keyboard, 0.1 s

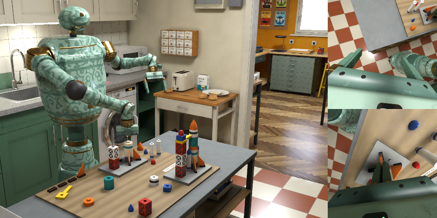R -185 686 1674, 3 99 -13, 99 0 17, 4. L -45 489 2153, 21 87 -45, -91 0 -41, 110. Base. Camera 759, 0 27 96, 100 0 0

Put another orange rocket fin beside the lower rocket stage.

R> f1 x4
